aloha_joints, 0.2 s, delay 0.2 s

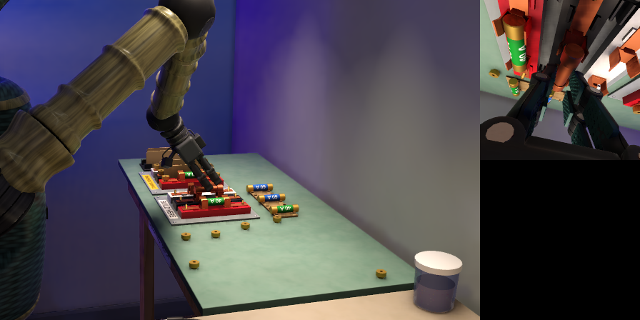R joints 130 -8 55 103 -92 -58 -65, 688 241 82, 58 -8 -81, 12 99 -1, 20. Torso joints 562. Base. Camera -19 -1398 621, 42 87 -26, 90 -43 3
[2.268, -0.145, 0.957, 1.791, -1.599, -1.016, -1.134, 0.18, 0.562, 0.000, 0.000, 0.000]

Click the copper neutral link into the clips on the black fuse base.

[2.260, -0.153, 0.946, 1.793, -1.610, -1.006, -1.119, 0.00, 0.562, 0.000, 0.000, 0.000]
